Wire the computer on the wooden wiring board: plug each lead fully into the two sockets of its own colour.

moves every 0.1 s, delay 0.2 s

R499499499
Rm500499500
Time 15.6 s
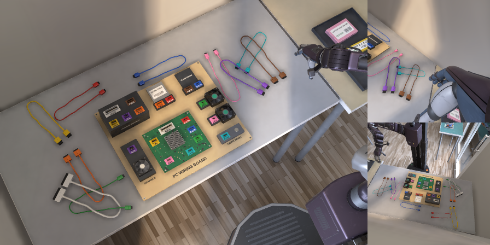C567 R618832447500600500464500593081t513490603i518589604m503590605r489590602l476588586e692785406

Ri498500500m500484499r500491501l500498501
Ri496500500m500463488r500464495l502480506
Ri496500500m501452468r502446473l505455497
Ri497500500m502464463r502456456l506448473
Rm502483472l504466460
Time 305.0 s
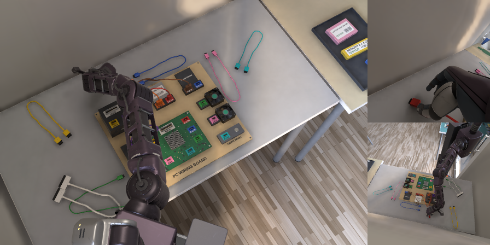C567 R440883462478596518560499580018t513518604i513561606m505536563r492534555l482533550e477803398

R501499499
hold
R502498499
hold
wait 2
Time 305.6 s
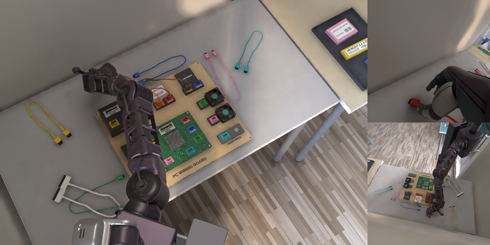C567 R440883462478596518560499580018t513518604i513561606m505536563r492534555l482533550e478803398

R498505501
R495511503500499501500
R495518503
R497520501
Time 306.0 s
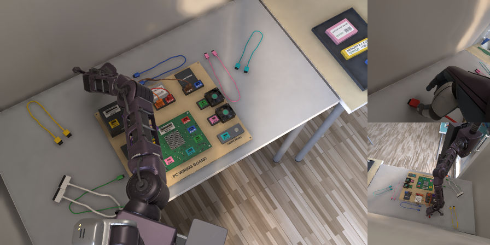C567 R440884462478596518560499580018t513518604i513561606m505536563r492534555l482533550e477803398

R499518499501500501500
R501513498
R502506498
hold
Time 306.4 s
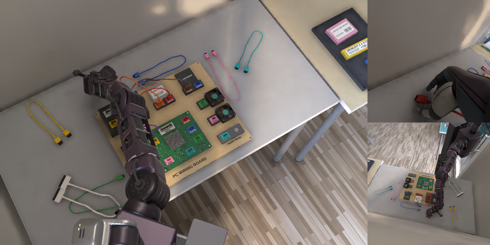C567 R438892463476596517559500581018t513518604i513561606m505536563r492534555l482533550e471811395

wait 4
R500498498
hold
hold
hold
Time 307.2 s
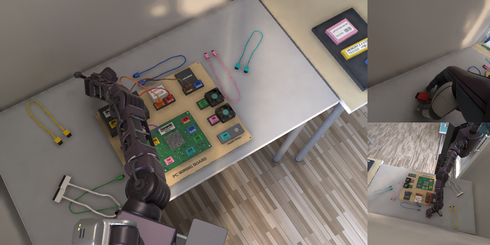C567 R438893463476595518559500580018t513518604i513561606m505536563r492534555l482533550e471812394

Rt500504501i500494500
hold
Ri500494500
Rt499505500i500494500
Rt499505500i500494500
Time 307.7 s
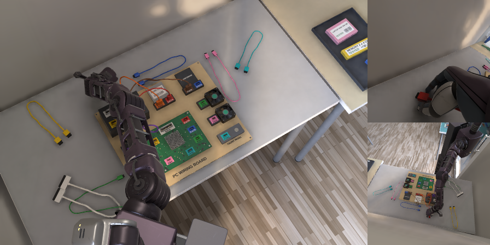C567 R438893463476595518559500580013t513521605i513557606m505536562r492534555l482533550e471812394

Rt500505500i501493500
Rt500505500i501493500
Rt501504499i501495499
Rt501511497i502489496m500500498r500500498l500500498
